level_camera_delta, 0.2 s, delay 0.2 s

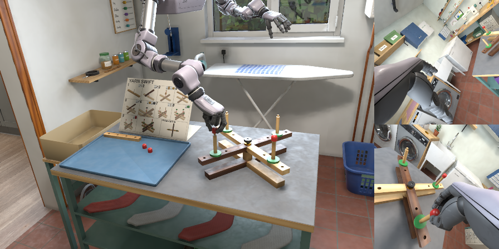R 70 488 1037, -1 100 0, 92 1 -39, 14, tips 15 32 124, 22 62 125, 5 62 125, -12 43 56, -28 40 51. L 483 255 1720, 35 91 -24, -36 36 86, 96, tips 15 12 123, 26 -105 124, 5 -106 125, -16 -106 122, -40 -102 103. Base. Camera 691, -3 41 91, 100 7 0

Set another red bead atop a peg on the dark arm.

R500510500500500500486t501512496i500496499m500494497r500500500l500500499 L500500500 B500500500
